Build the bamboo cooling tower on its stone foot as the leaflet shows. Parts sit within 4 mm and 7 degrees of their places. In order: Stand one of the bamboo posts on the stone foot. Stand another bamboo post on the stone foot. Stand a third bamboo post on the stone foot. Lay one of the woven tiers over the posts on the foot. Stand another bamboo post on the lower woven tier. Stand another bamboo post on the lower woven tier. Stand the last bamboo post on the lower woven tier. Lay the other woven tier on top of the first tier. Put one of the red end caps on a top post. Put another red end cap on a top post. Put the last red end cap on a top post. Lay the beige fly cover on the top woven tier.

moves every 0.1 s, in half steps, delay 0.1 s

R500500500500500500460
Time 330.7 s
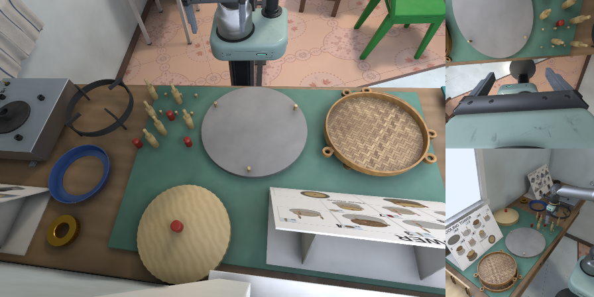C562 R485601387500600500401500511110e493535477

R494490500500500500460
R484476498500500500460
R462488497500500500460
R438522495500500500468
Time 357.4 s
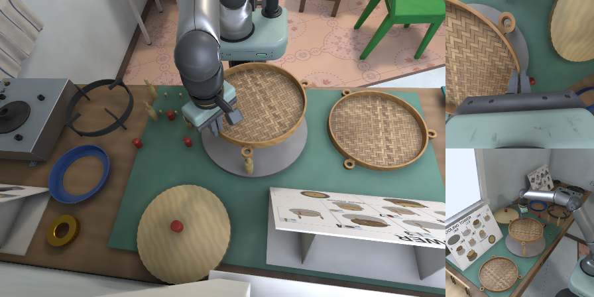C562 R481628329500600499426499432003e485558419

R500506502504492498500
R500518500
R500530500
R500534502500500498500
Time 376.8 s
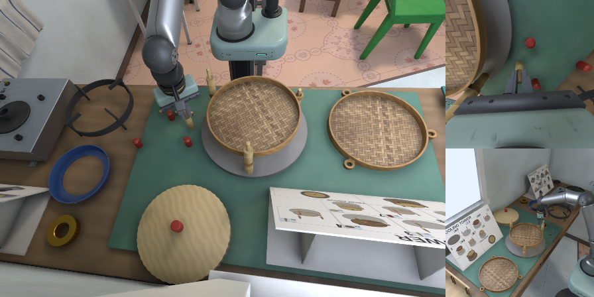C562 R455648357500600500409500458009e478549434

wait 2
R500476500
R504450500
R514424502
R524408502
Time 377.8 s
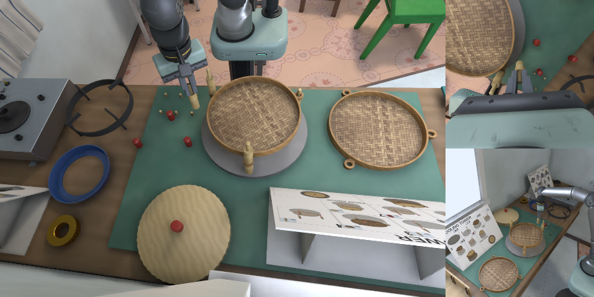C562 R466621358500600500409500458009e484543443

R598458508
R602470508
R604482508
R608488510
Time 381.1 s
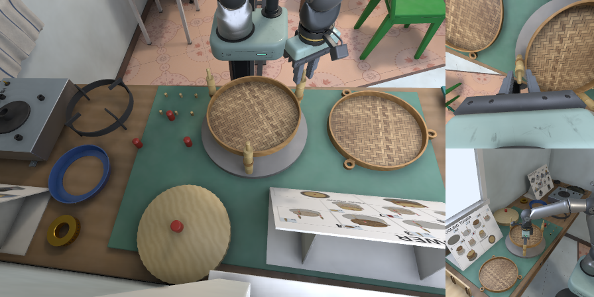C562 R538626364500600500409500458036e502543443

R502492498
R504470496500502500500
R516464484500506500500
R537488459500512500500
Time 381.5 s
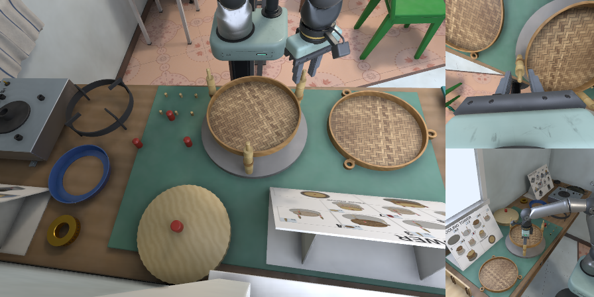C562 R538623363500600500409500459036e502543443

R555524439500518500500
R557552437500520500500
R553566443500520500500
R551576445498518500500
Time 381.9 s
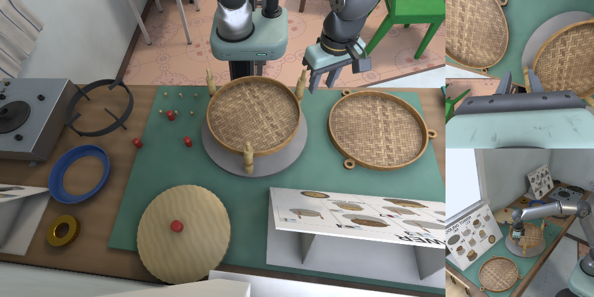C562 R549626352500600501405500470036e508550431

R547582451498516500500
R539586459498514500500
R529582467498510500500
R516566482
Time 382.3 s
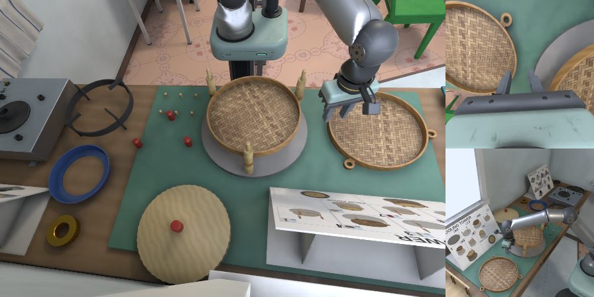C562 R559644341499600500402499483036e517562418

R504544496500502498500
R500518500
R500504500
hold
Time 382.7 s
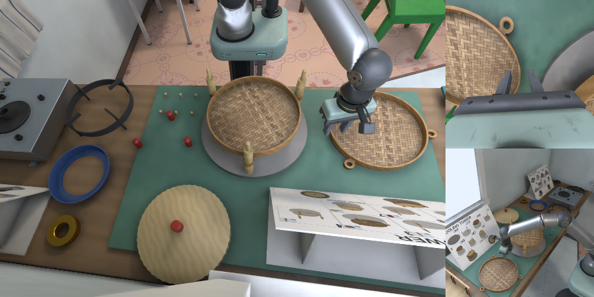C562 R561654339500600500401500485036e519567414

hold
R500518500
R500538500
R500540500
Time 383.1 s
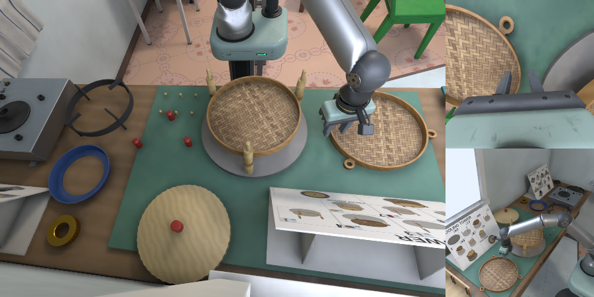C562 R561657339500600500401500485036e519568414

R500528500
R500514500
hold
hold
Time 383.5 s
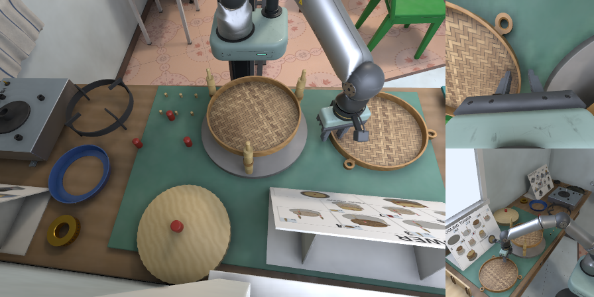C562 R561662339500600500401500485036e520570412

R500500500500500500464
hold
hold
hold
hold
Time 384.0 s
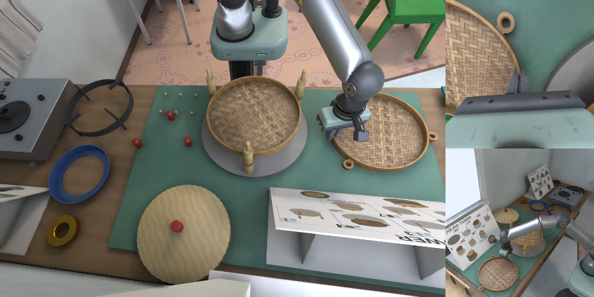C562 R561662339500600500401500485004e520570412

hold
R500478500
R500454500
R500426500
R500408500
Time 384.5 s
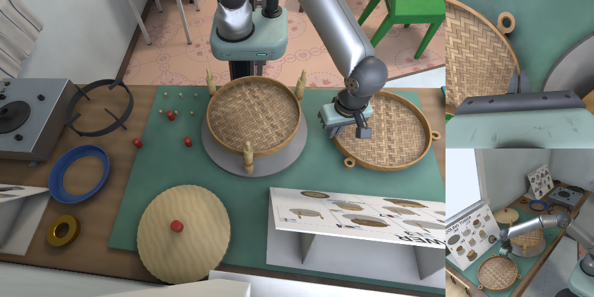C562 R561658339500600500401500485003e519568413

R496398500500498500500
R488398500
R474402497500496500500
R462406493500492498500
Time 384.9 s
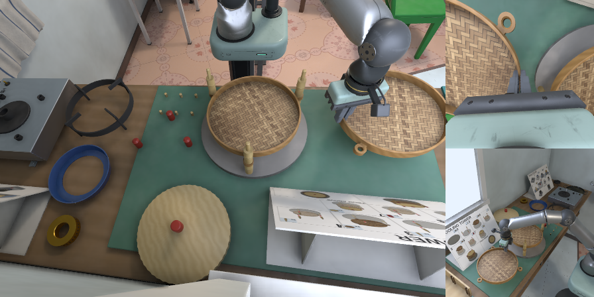C562 R560636339499600500401499484003e518563418

R446416493500488498500
R434424491500486500500
R422434490500484500500
R416446488502484500500
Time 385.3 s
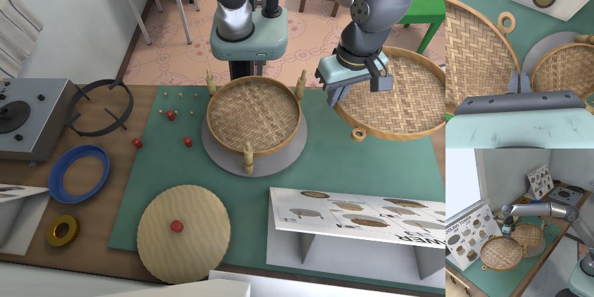C562 R548617337500600500403499475003e512559420

R410456488502482500500
R406464486500480498500
R402472488500480498500
R400476488500480500500
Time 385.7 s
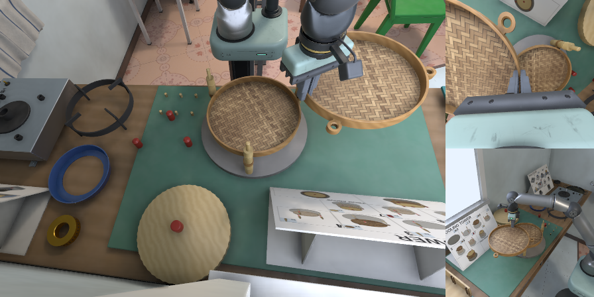C562 R528607335500600500408500461003e503556421

R402482486500480500500
R400486486500480500500
R398492486500480500500
R400498486500480500500
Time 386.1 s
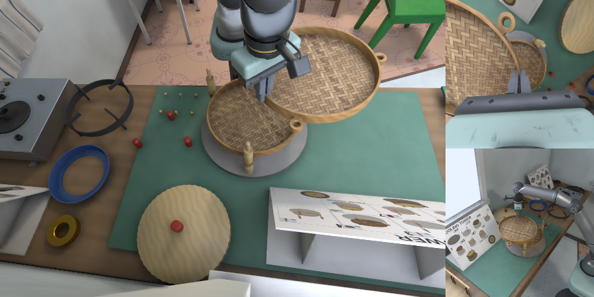C562 R506602332500600500415500447003e494556421

R404512488502480500500
R412526490500482500500
R442536493500488498500
R474536497
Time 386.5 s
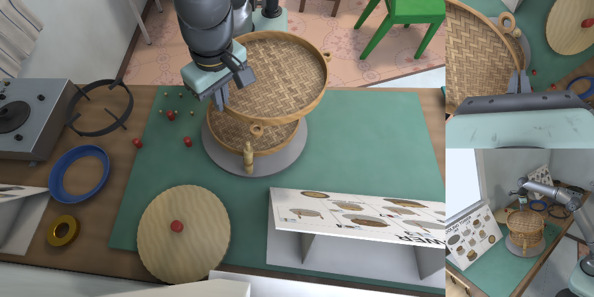C562 R485605329499600500425500434003e485558419

R494524498
R498506500500500500500
hold
hold
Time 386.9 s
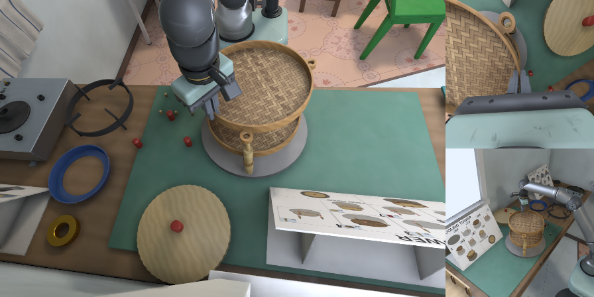C562 R481610329500600500426500433003e483559419

R500500502502496498500
R500506502502492498500
R500520500502494498500
R502532500
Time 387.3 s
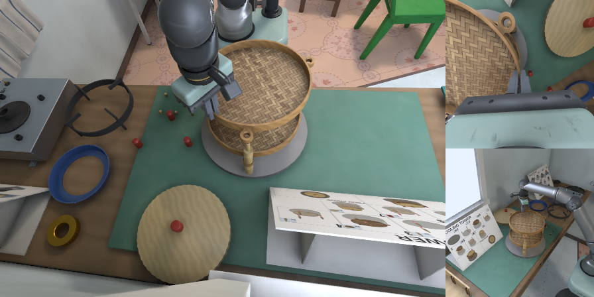C562 R481611329500600500428500430003e483559419

R502534500
R500530500500500500500
R500530500
R500530502
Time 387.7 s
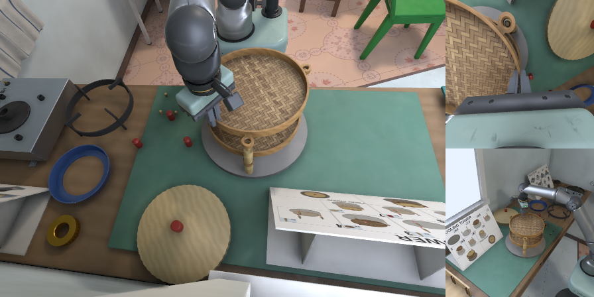C562 R481618328500600501429500430003e483559419

R500530502
R500526502
R500514500
hold
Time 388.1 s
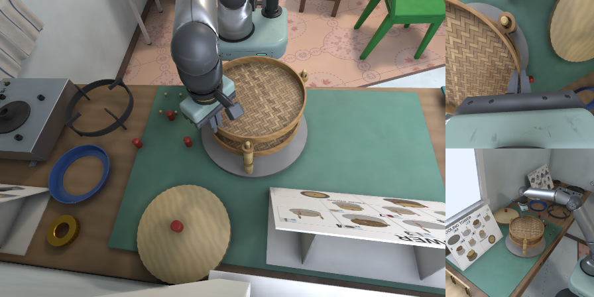C562 R481625329500600501429500430003e482559419

hold
R502500500500500500533
hold
hold
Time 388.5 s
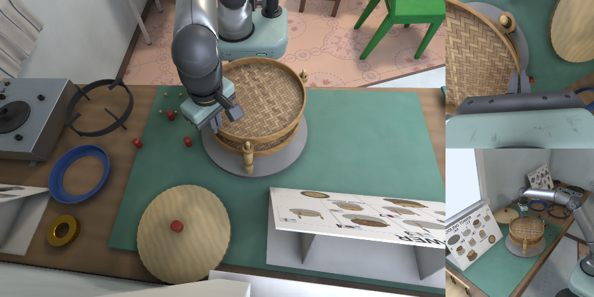C562 R481625329500600501429500430005e482559419

hold
R500496500
R498474500
R496448502500500500510
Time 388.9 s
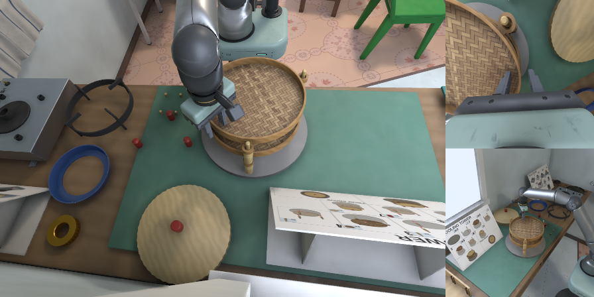C562 R481625329500600501429501430036e482559418

R482426510
R462426517
R437474527
R423530533500500500500
